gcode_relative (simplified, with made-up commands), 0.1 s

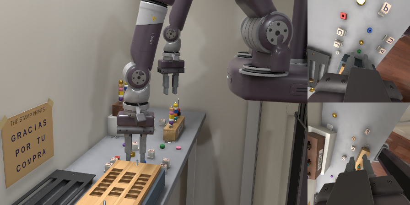R 363 -182 141, -1 0 -100, -87 -49 0, 26. L 387 313 55, 0 -1 -100, -99 -17 0, 26. Base. Camera 183 1201 424, 17 -96 -23, -98 -18 2

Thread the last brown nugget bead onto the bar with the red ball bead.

T1 G91 G1 X8.9 Y-7.2 Z-13.9 A0.2 B0.2 C-3.3 S26.1
